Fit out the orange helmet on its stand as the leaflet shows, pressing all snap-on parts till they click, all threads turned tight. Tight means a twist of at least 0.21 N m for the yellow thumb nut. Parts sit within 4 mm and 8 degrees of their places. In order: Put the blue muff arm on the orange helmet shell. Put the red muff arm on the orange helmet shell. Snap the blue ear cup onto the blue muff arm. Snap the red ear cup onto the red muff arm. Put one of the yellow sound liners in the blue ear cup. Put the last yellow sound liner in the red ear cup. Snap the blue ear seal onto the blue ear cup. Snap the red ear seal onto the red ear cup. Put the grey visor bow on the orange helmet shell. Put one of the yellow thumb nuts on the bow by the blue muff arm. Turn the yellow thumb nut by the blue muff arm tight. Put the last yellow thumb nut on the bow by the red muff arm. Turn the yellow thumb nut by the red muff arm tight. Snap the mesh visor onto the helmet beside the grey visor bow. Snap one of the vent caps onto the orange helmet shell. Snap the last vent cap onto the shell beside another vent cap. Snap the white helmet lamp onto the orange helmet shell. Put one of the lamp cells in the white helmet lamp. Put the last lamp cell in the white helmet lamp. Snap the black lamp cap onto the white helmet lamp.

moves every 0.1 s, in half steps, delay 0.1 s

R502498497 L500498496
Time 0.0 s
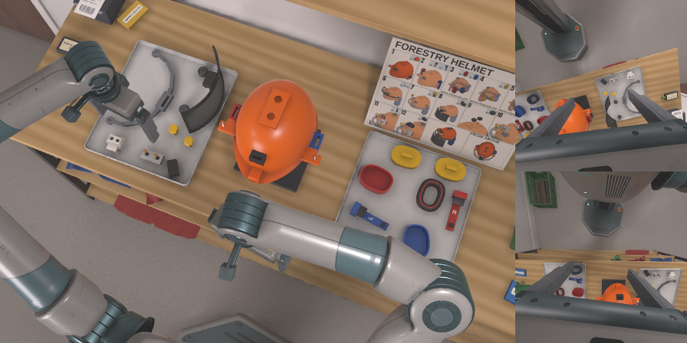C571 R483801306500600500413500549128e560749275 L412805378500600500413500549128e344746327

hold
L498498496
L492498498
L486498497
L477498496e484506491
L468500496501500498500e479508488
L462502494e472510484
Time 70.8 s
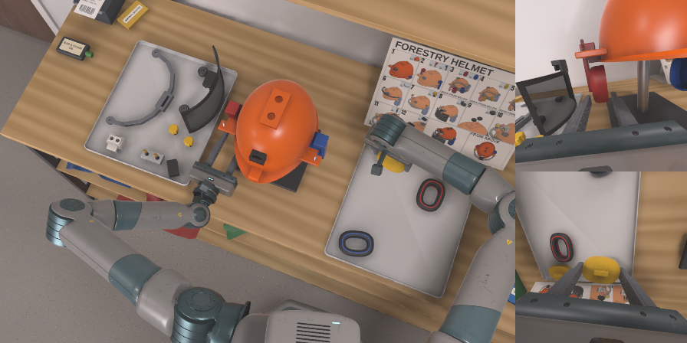C571 R569896385524596511423512562085e619819328 L463899407541509591591499459047e367843328

R400466430522538481500e407456546 L543484396504520489500
R416474441517528487500e419458537 L574482386506526485500
R445484460e440468526 L605480383508532482500
L628480387510536483500
R490496490503504499500 L646480396509540484500
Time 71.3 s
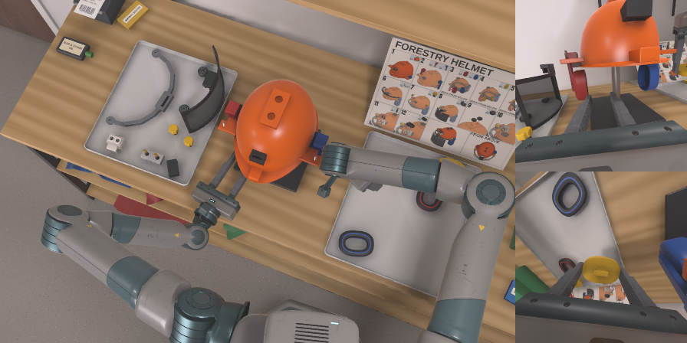C571 R552890374538591517439511579085e605813335 L474896387554502584584493446043e368848327

L654478406509542489500e555558538
L662474421506542494500e564550550
R501498498500500500500 L665470435504540500500e572542559
L668464450500534504500e585538569
L669462462499530506500e596532575
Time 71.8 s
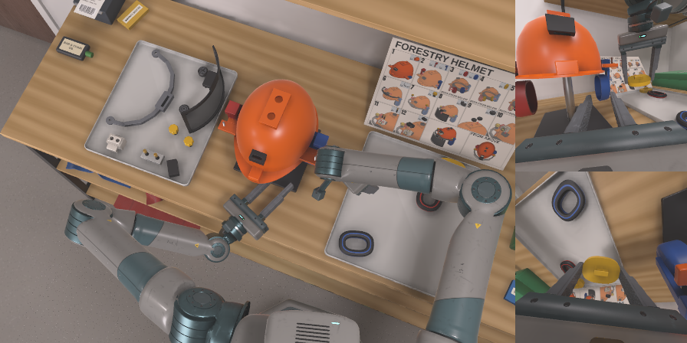C571 R551890373539591517440511579085e604812335 L505892372574495567566492426043e381859337

L664460471499526506500e605528578
L653460476499522506500e611520576
L634462482500516504500
L609468486501512503500
L572478490
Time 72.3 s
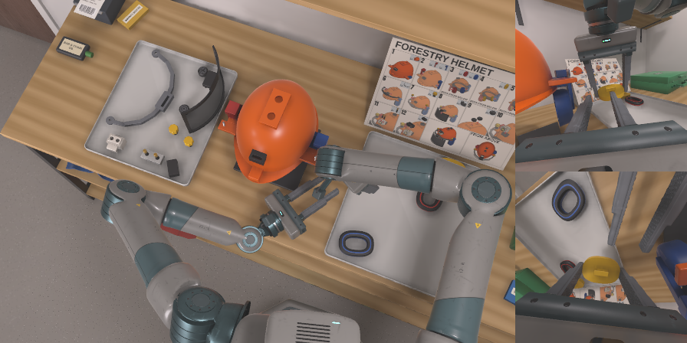C571 R551890373539591517440511579085e604812335 L534885367583498555555493417043e400864351

L539486492
hold
hold
hold
L529502510500498500500
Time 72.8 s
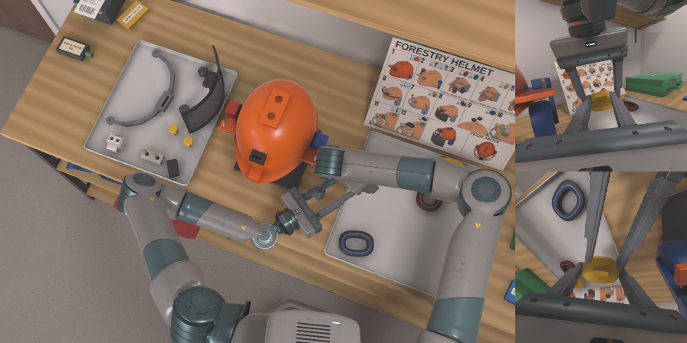C571 R551890373539591517440511579085e604812335 L541883367585499553553493415043e405865353

L554504522501494498500
L571504533
L568502534e573512525
L550498526e550502521
L529496514e531496515
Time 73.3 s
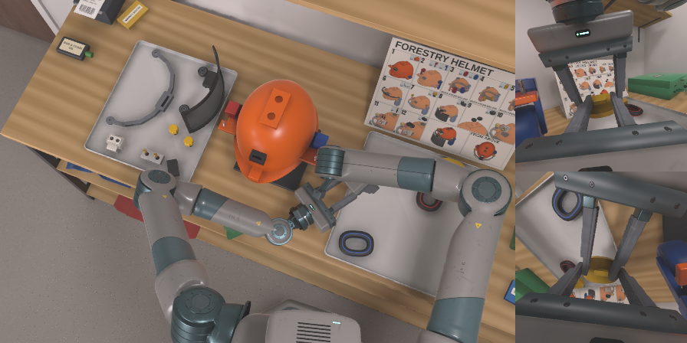C571 R551890373539591516440511579085e604813335 L552884372583498555555493417043e416867357

L513496505
hold
hold
hold
L501502498500500500476
hold
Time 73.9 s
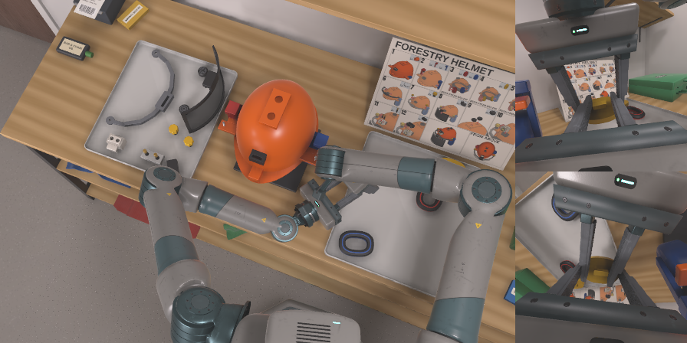C571 R551891373538591517440511579085e604813335 L553884373583497555555493417043e417867358

hold
L505500491
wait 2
L503500495
L499500497
L498500499
hold
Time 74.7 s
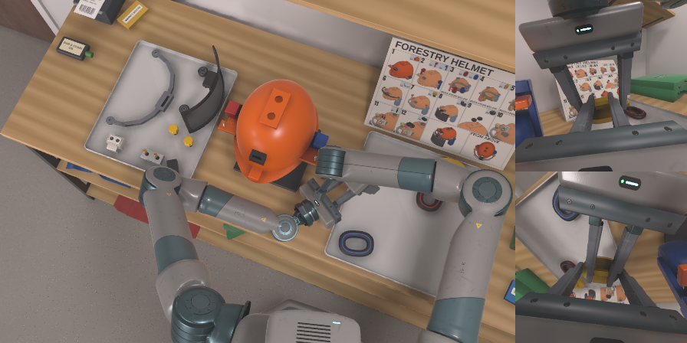C571 R551891373538591516440511579085e604813335 L553884374583497556555493417031e417867357

hold
hold
hold
R500496496500500500515
hold
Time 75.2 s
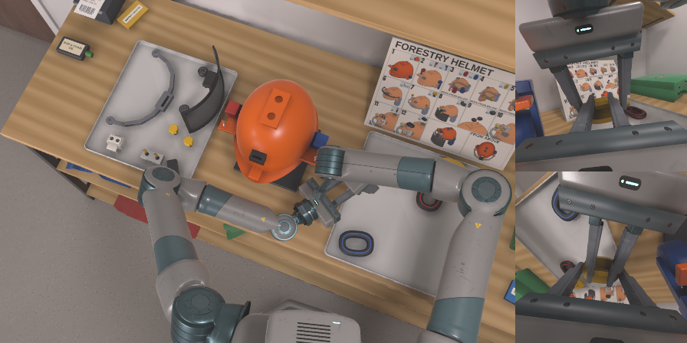C571 R551890373538591516440511580099e604813335 L553884374583497555555493417031e416867357

hold
hold
R498488496e497490501
R488470493e487458502
R481450489e479442504
R475438488e477438503
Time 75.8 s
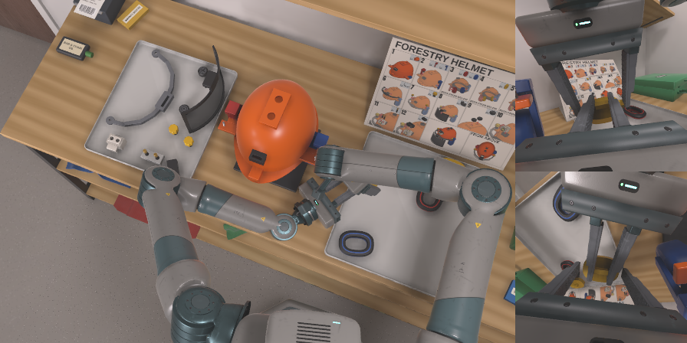C571 R550888373538591516440511580100e602808335 L553884374583498555555493417031e416867357

R480430486498494503500 L481498494492498493500
R493426487491484508500 L448504487477496480500
R528426491484470516500 L410508481459494463500e414528440
R569434495477456524500 L382512477445492446500e393534417
R605458502474450529500 L370514475436492434500e387532407
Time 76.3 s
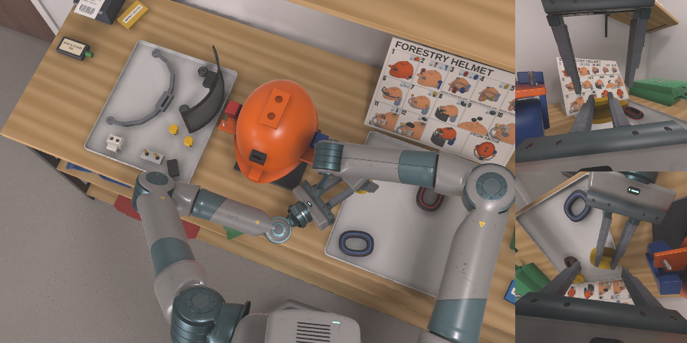C571 R549875371533593515433512573100e609798332 L544885373582496557555476420031e406870350

R631490508474450529500 L369520476430494428500e391524404
R641524515477456528500 L370524486427496426500e398506412
R644548522481462526500 L369528500425498430500e403484424
R642564525485470522500e597574431 L374530520425500434500e410464440
R641574527489476519500e578578439 L381528541425502442500e417446455
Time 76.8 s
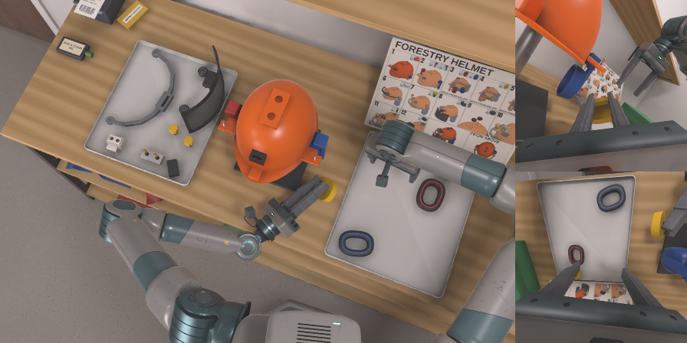C571 R574876374511599506412507547100e635806317 L519889370575488564532422447031e386870333

R639580530491482516500 L397522561429502446500e433444472
R640584533493486512500 L417516573434500451500e453450485
R634586535495490509500 L449510579446500461500e477464501
R631584533497494505500 L484504581465498473500e503484515
R618576530 L511502582
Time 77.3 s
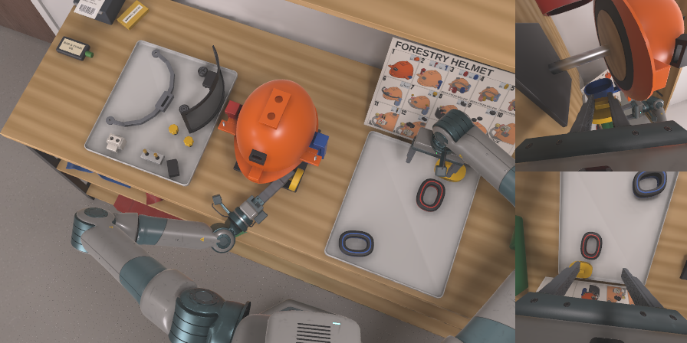C571 R600892381500600500407500537100e645818308 L501894382573491568501401486031e377861330

R603566526 L527500582
R576548520 L534498581
R545528509 L535498580
R520510505 L529496567
L518496542
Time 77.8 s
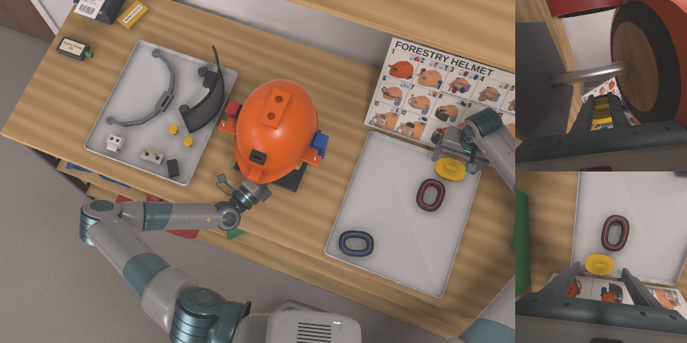C571 R616903386499600499407500536100e646823307 L506894398572491569497400491031e383863336

hold
hold
hold
hold
L503496499
L502494501502500501500
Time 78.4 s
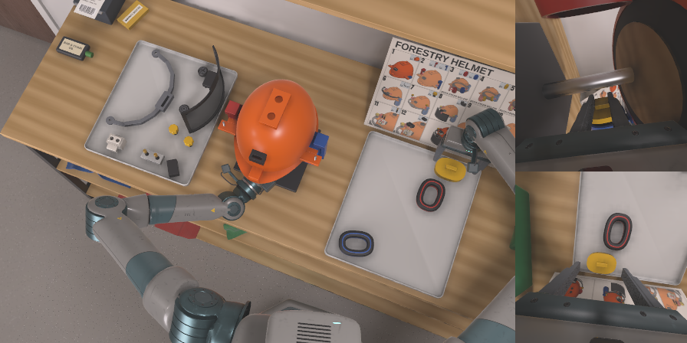C571 R617903386500600500407500536100e646823307 L508894403572492569497400492031e384864337

L502492501501500503500
L502490501501498503500
L503490499501498503500
L506492497
L510496494
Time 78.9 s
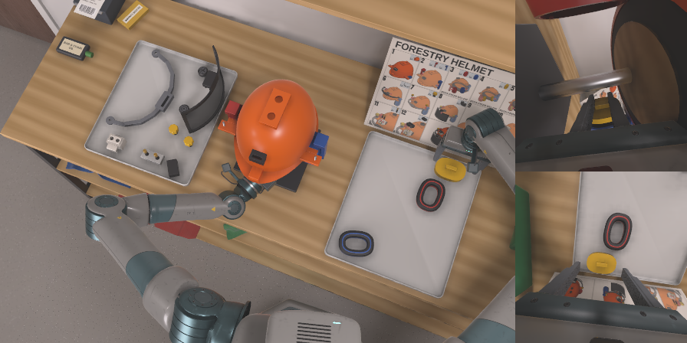C571 R617903386500600500407500536100e646823307 L508893403571493570499400491031e384863338

L514498492e512502511
L516498493
L517498491
L516498493
L514498492
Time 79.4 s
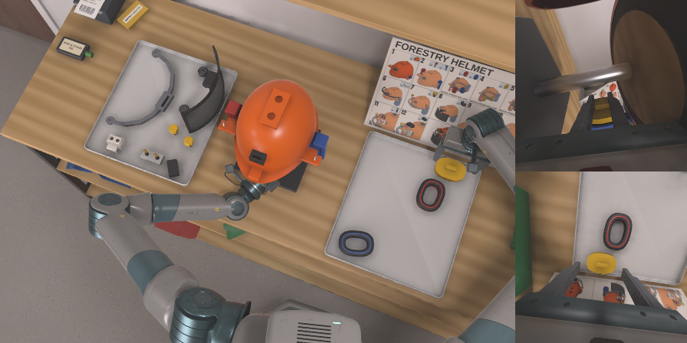C571 R617903386500600500407500536100e646823307 L511893402571493570499400491031e386864339

L517498491
L517498491
L517498491
L514498492
L514498492
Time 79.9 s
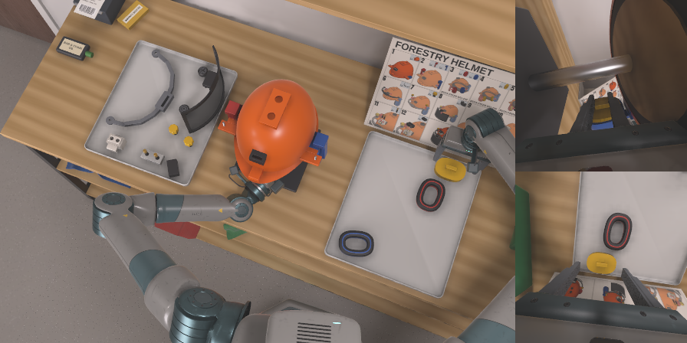C571 R617903386500600500407500536100e646823307 L514892401571493570499400491031e388865340

L513498493
L510498494
hold
hold
hold
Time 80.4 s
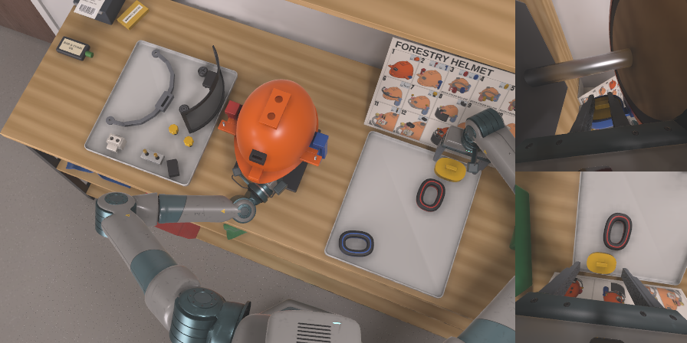C571 R617903386500600500407500536100e646823307 L516892400571493570499400491031e389866340

hold
R499532497 L501498498500500500511
R498564499
R499586497
R498580499
R499556497
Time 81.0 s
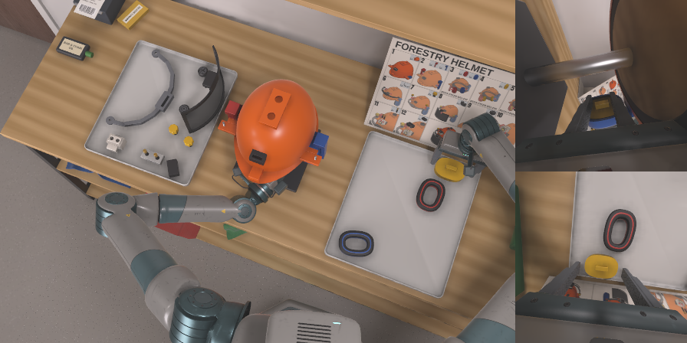C571 R617914386500600499407500536100e644829307 L516893400571493570499400491042e389866340

R498530499
R499512497 L499498497
hold
hold
R501500498502500501482
hold
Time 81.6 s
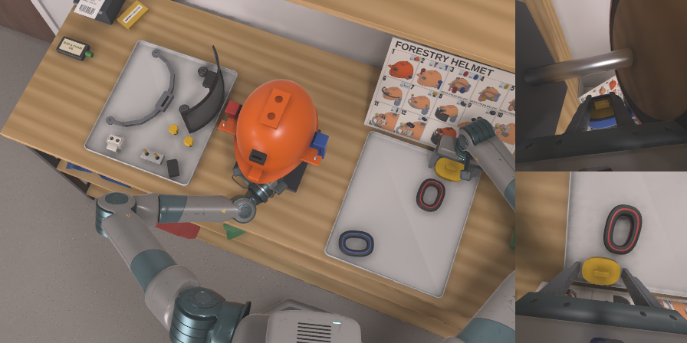C571 R616918386500600500407500536100e644831308 L516893400571493570499400491042e389866340

hold
hold
hold
hold
hold
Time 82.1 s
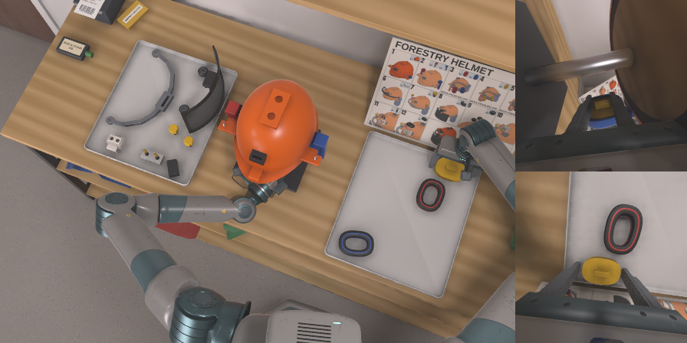C571 R617918386500600500407500536085e644831307 L516893400571493570499400491042e389866340

R499498497500500500494
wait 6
L499498497
hold
hold
R499476497 L481504501
R497454498 L465508501
R481434501507506499500 L458508485
R459426500513510498500 L461504464
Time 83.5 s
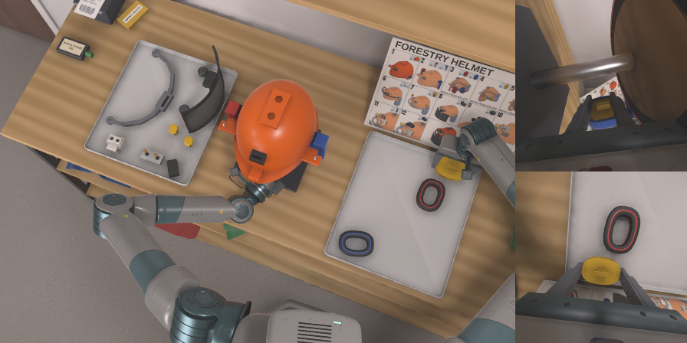C571 R616913387500600501407499537085e645829307 L512894400571493570499400491042e387865338

R426422502520516497500 L467502445
R396420501524520498500 L472500436498500499500e473494478
R373426502528524500500 L478498430492500493500e478498478
R358432503531526502500 L486498428482500483500e484504479
R349444502535528504500 L503494426469500469500
